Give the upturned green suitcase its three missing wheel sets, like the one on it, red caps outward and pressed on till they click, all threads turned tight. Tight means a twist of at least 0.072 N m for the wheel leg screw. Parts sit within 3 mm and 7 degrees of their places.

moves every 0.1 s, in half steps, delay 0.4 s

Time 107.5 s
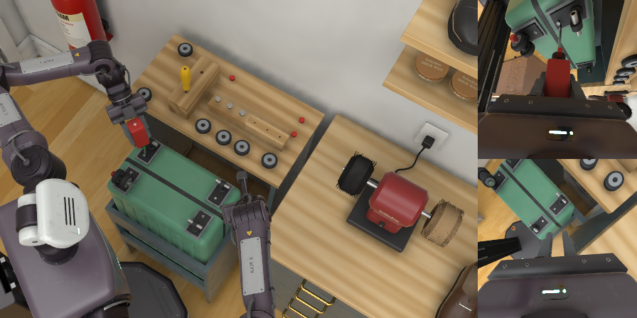C566 R511872380481590538595507532020e520784282 L442881436534573441589497546042e353813444

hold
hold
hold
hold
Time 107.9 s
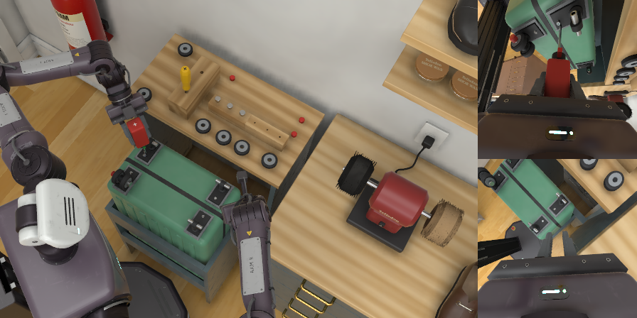C566 R511872380481590538595507532020e520784282 L442881436534573441589497546042e353813444

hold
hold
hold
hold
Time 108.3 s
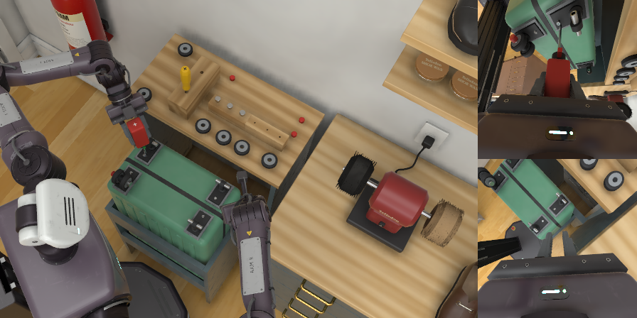C566 R511872380481590538595507532020e520784282 L442881436534573441589497546042e353813444

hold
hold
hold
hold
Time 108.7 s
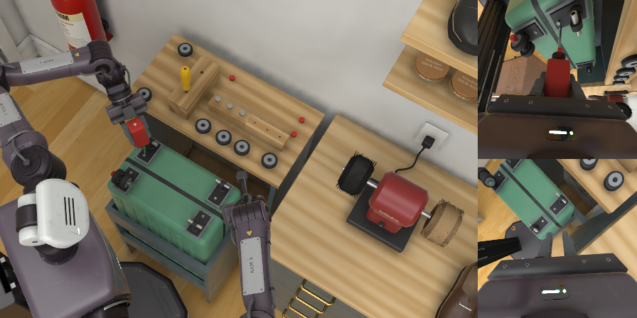C566 R511872380481590538595507532020e520784282 L442881436534573441589497546042e353813444

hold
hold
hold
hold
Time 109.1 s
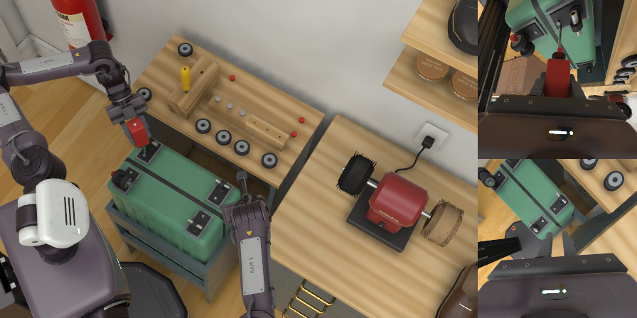C566 R511872380481590538595507532020e520784282 L442881436534573441589497546042e353813444

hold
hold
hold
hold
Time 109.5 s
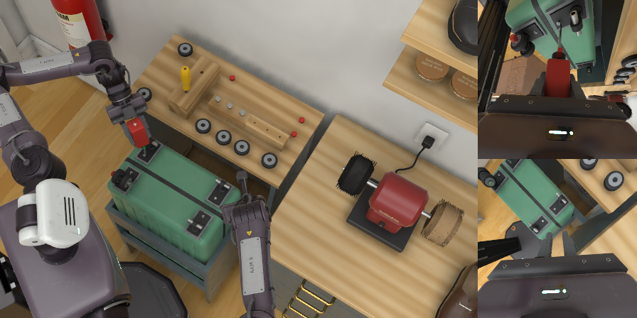C566 R511872380481590538595507532020e520784282 L442881436534573441589497546042e353813444

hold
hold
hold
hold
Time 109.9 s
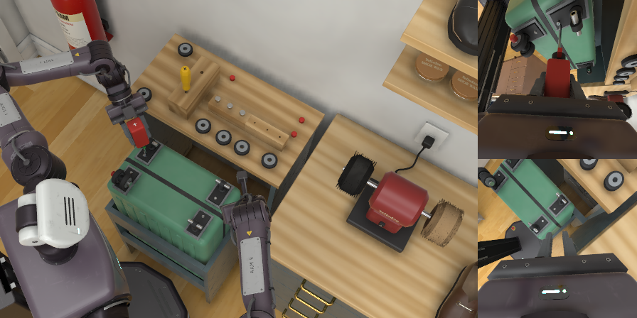C566 R511872380481590538595507532020e520784282 L442881436534573441589497546042e353813444

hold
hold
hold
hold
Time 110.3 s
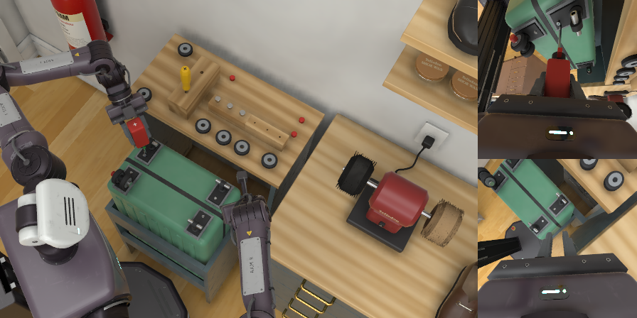C566 R511872380481590538595507532020e520784282 L442881436534573441589497546042e353813444

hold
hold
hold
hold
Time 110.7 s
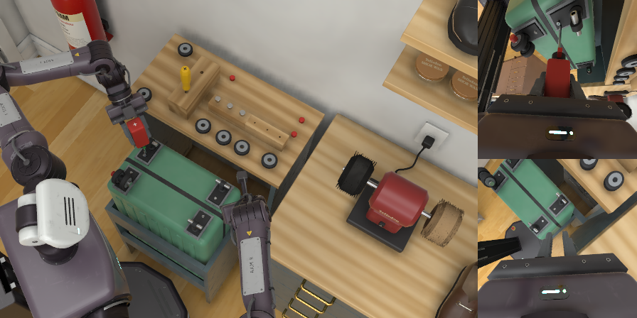C566 R511872380481590538595507532020e520784282 L442881436534573441589497546042e353813444

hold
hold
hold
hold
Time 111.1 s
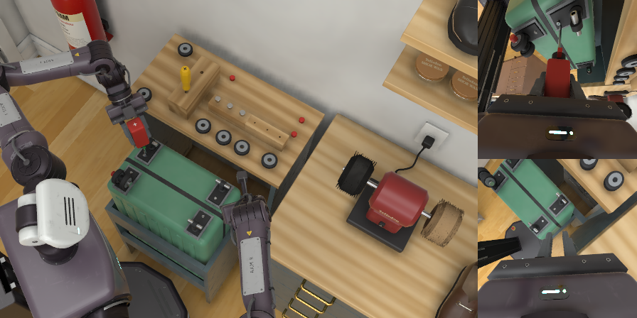C566 R511872380481590538595507532020e520784282 L442881436534573441589497546042e353813444

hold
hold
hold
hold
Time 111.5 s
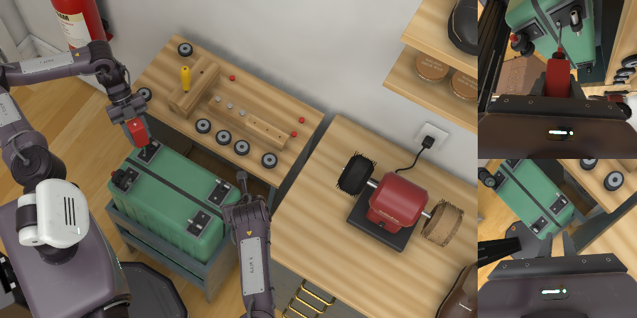C566 R511872380481590538595507532020e520784282 L442881436534573441589497546042e353813444

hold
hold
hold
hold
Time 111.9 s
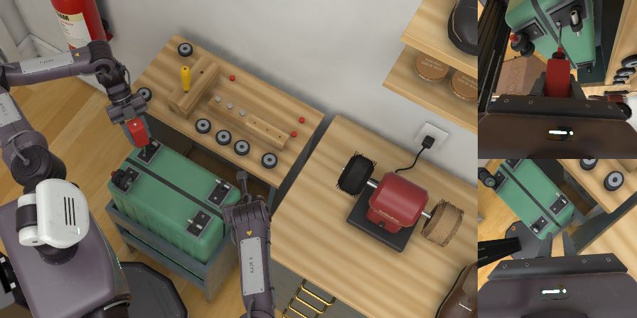C566 R511872380481590538595507532020e520784282 L442881436534573441589497546042e353813444

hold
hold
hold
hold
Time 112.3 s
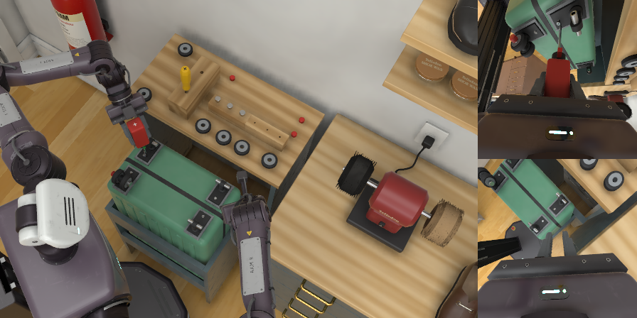C566 R511872380481590538595507532020e520784282 L442881436534573441589497546042e353813444

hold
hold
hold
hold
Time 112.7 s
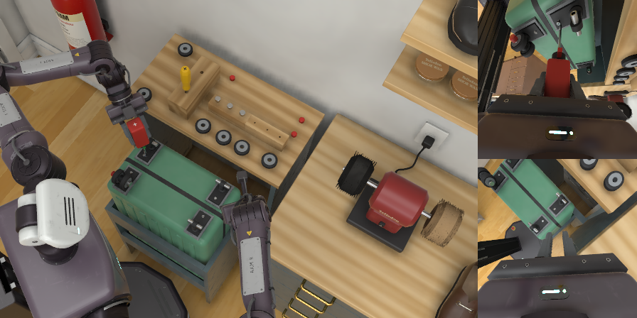C566 R511872380481590538595507532020e520784282 L442881436534573441589497546042e353813444

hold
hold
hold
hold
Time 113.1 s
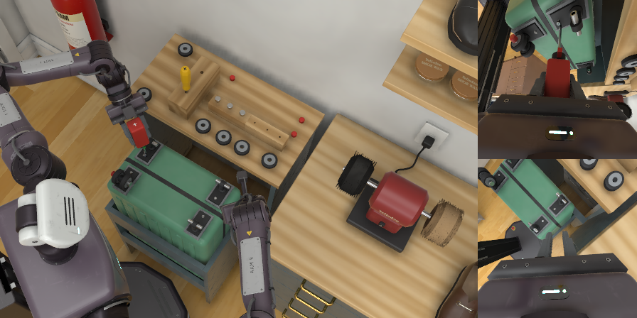C566 R511872380481590538595507532020e520784282 L442881436534573441589497546042e353813444

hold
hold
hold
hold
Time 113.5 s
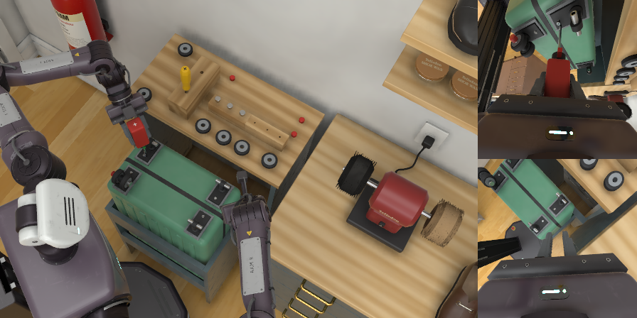C566 R511872380481590538595507532020e520784282 L442881436534573441589497546042e353813444

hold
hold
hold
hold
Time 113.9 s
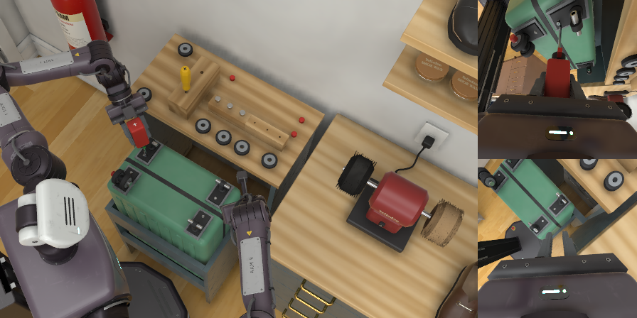C566 R511872380481590538595507532020e520784282 L442881436534573441589497546042e353813444

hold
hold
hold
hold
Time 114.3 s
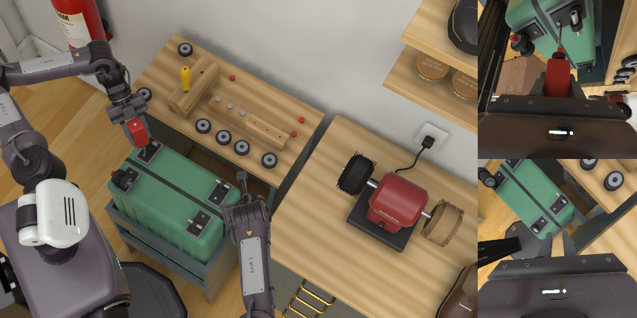C566 R511872380481590538595507532020e520784282 L442881436534573441589497546042e353813444

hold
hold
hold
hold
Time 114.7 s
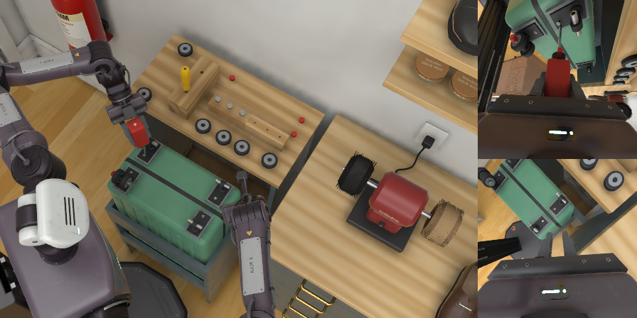C566 R511872380481590538595507532020e520784282 L442881436534573441589497546042e353813444

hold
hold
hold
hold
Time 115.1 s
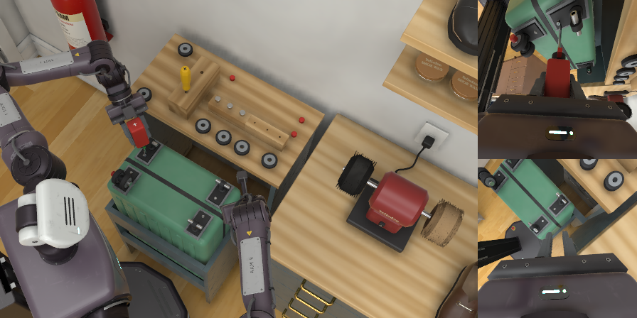C566 R511872380481590538595507532020e520784282 L442881436534573441589497546042e353813444

L497502500
L499494501
L499484501
L500472503501500501500
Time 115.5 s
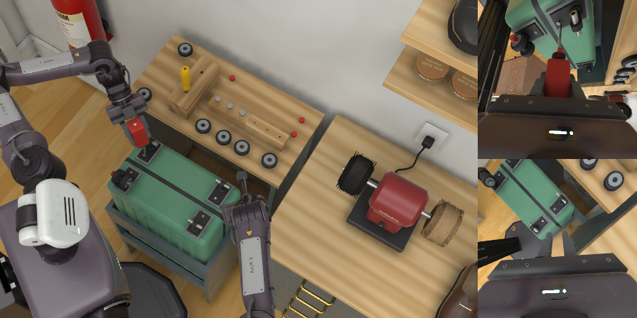C566 R511872380481590538595507532020e520784282 L442881436534573441589497546042e353813444

L500472508500500503500
L504480517499500504500
L502488515499500504500
L502494510500502503500
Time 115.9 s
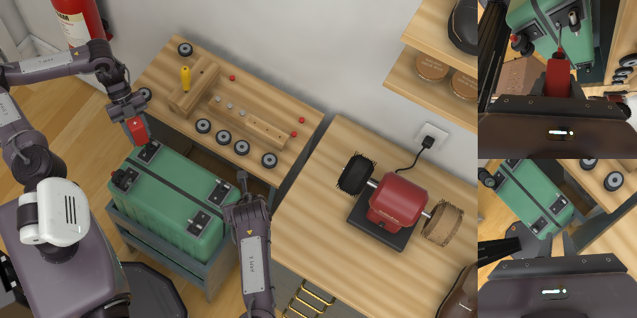C566 R511872381481591538595507532020e520784282 L442879437533575442588497547042e353813444

hold
L499496499500500500500
hold
hold
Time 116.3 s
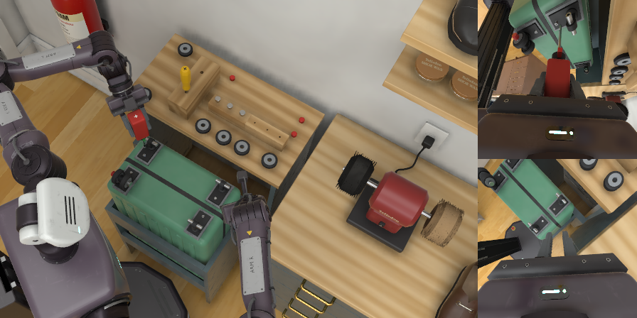C566 R511872381481590538595507532020e520784282 L443876441531575442589500546042e356812446

L498500490
L496502483
L493504478
L492504476
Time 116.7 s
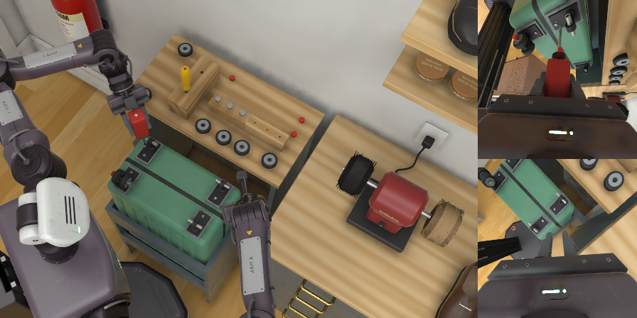C566 R511872381481590538595507532020e520784281 L443876441531575442589500546042e356812446

L494504483
L497504492
L497504497
L499502499
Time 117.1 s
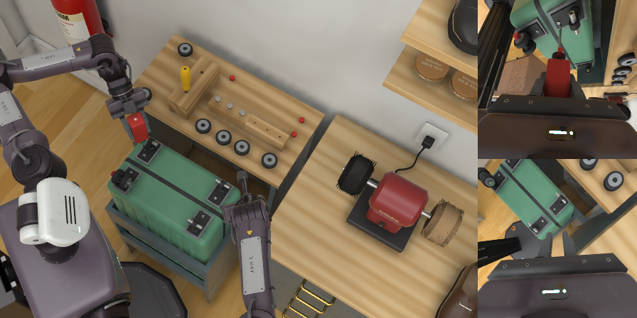C566 R511872381481590538595507532020e520784281 L442878437531575442589500546042e354812444

L499504499
L500506497
L500508497
L498508496
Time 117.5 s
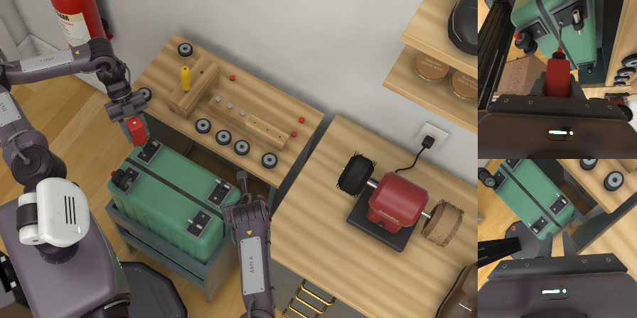C566 R511872381481590538595507532020e520784282 L442879437531575442589500546042e354813444

L498510496
hold
hold
hold
